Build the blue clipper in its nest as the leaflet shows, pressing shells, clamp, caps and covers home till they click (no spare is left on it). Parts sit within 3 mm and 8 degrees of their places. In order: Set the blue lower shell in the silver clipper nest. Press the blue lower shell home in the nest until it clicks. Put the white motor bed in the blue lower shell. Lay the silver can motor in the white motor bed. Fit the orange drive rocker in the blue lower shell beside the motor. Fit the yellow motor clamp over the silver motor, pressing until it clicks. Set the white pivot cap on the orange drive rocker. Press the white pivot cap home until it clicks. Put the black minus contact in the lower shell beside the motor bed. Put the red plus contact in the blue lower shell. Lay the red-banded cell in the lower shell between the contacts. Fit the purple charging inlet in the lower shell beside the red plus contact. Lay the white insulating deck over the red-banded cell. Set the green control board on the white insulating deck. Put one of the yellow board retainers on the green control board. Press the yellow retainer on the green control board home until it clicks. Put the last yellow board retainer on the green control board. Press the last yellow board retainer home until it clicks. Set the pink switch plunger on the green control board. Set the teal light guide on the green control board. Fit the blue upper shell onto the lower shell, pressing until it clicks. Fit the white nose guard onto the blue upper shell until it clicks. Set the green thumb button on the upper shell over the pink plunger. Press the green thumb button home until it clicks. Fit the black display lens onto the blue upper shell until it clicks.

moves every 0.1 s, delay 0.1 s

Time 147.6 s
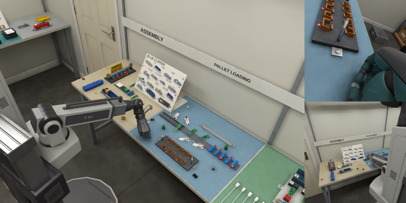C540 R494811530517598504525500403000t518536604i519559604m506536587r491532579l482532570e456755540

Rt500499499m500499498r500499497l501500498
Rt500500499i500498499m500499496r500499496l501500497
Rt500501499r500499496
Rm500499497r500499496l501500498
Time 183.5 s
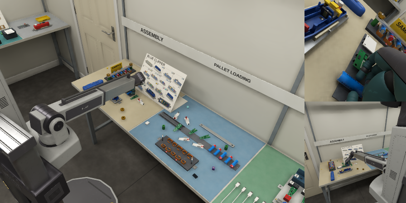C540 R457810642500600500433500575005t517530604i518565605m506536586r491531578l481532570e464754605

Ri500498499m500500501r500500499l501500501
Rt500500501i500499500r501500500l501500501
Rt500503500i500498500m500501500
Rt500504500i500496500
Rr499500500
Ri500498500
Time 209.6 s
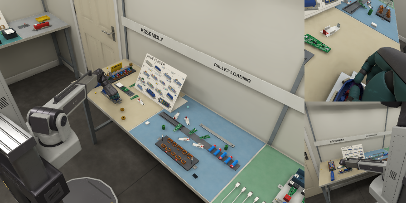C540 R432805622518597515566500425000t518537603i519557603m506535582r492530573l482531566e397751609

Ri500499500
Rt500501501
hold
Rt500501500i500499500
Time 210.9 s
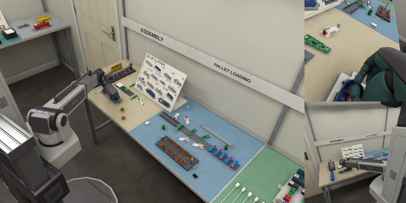C540 R432805622518597515566500425000t518539603i520554602m506535582r492530573l482531566e397751610

Rt500499500i500501500m500500501r499500500l500500501
Rt500495502i499506502m500501503r499500503l500501502
Rt500493501i499509502m500501504r499501503l500501503
Rt500493501m500501503r500501503l500501503
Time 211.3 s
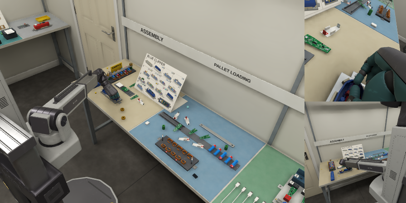C540 R432805622518597515566500425000t518536604i519559604m506535584r491531576l482532568e397751609

Rt500493501i499505501m500501503r500501502
Rl500501502
Rt500496501
Rl501500501
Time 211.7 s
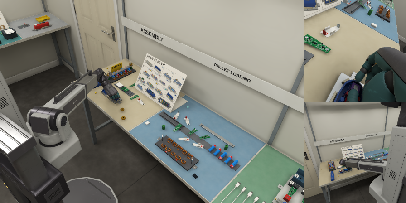C540 R432805622518597515566500425004t518531604i518564605m507536587r491532578l481532570e397751609

hold
Rt499499500
hold
hold
hold
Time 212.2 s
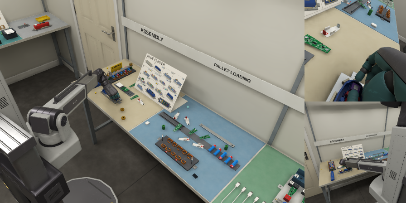C540 R432805622518597515566500425005t517531603i518564605m507536587r491532578l482532570e397751609

Rt500500501
hold
hold
Rt500500501
hold
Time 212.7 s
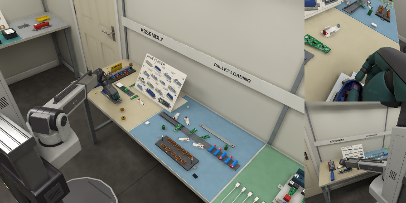C540 R432805622518597515566500425004t517531604i518564605m507536587r491532578l482532570e397751610

hold
hold
hold
hold
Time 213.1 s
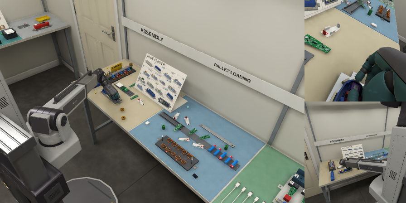C540 R432805622518597515566500425003t518532604i518564605m507536587r491532578l482532570e397751609

hold
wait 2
R501492500t500498501i500501500
R501483500500499500500t500494501i500505500
R502479505500493500500t500492501i499508500
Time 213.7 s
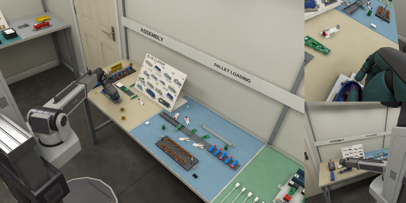C540 R432802622518597515566500425005t517531605i518564605m507536587r491532578l482532570e397750609

R503480511500486500500t499490502i498510500
R504484519499475501500t499491501i499510500
R506488526499467501500i499507500
R507492531500462501500
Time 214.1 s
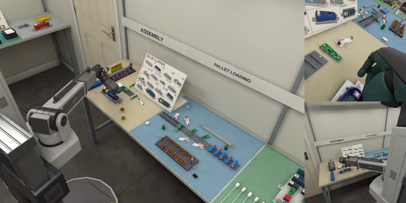C540 R433794630511598519587500451023t517519606i517577605m507536587r491532578l482532570e396742607

R506497535500460500500
R506501538499460500500
R506504540499461500500
R507506541500461500500
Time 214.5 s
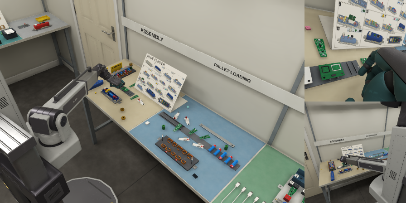C540 R434794646499598519600500506024t517518606i516578605m507536587r491532578l482532570e401741607

R507507540500461500500
R507508536500464500500
R507509531500468500500
R505509523501476500500
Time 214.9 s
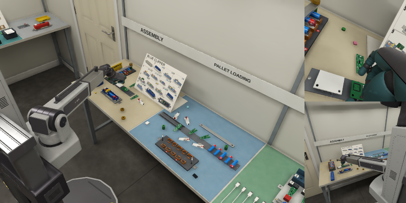C540 R436798661490599514584500555024t517518606i516578605m507536587r491532578l482532570e411744612

R504509514501484500500
R502506506501492500500
hold
hold
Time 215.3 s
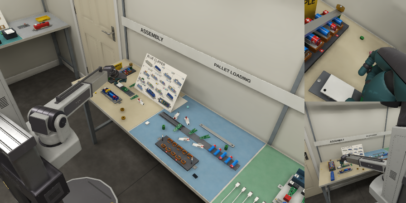C540 R436800665489598513574500567024t517518606i516578605m507536587r491532578l482532570e415746614

hold
R499506502
R496511505
R494515509
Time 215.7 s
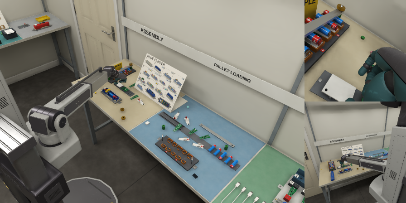C540 R435802666489598513575500567024t517518606i516578605m507536587r491532578l482532570e414748615

R493517510500499500500
R495516507
R498513502t500501499i500499500
R500508500t500503500i500498500m500500499r500499499
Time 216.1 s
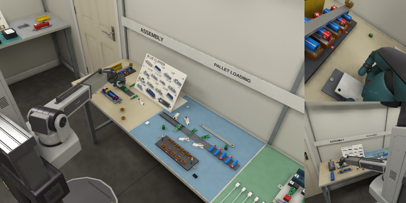C540 R433809668489598513574499567024t517518606i516578605m507536587r491532578l482532570e413754618

Rt500501499i500499500r500499500
Rt500501500
Rt500503499i500497499m500499498r500500498l501500499
Rt500501499i500499500m500500501r500500499l500500501
Rt500501500i500499500m500500501
Rt500503500i500497500m500499498r500499497l501500498
Rt500501499i500499500m500500501r500501500l500501501
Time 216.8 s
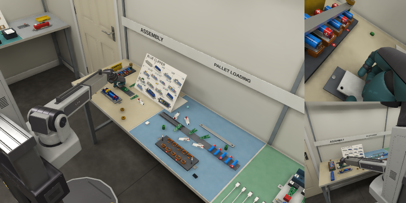C540 R433810668489598513574499567017t517523605i517574605m507535586r491531577l482532569e413755618

Rt501503499i501496501r500500501
Rt501503499i501496500l500501502
Rt501504499i501495500
Rt500501499i500499499m500500499r500500499l501500500
Rt500502499i500498499m500499497r500499496l501499497
Rm500498496
